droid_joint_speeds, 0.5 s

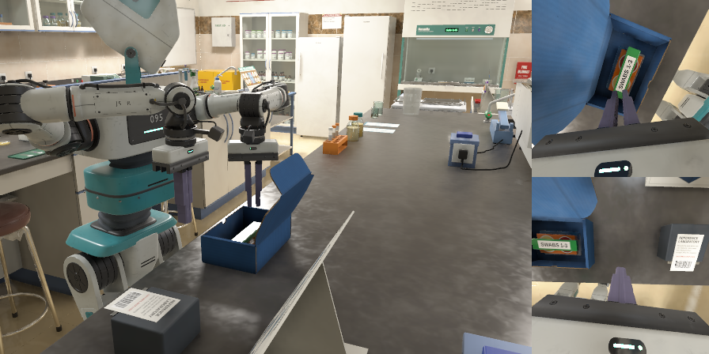R joints 120 46 -108 102 111 -90 50, 447 -225 167, -1 0 -100, 5 -100 0, 0. L joints 101 19 -91 92 100 -92 20, 451 40 122, 1 0 -100, -81 -59 -1, 11. Torso joints 386. Base. Camera 1096 -916 544, -51 81 -29, 84 54 0

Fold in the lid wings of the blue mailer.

[-0.19, -0.45, 0.00, -0.75, -0.01, 0.01, -0.40, 1.00, 0.09, 0.53, -0.01, 0.08, 0.04, -0.12, 0.60, 1.00, 0.001, 0.000, 0.000, 0.000]
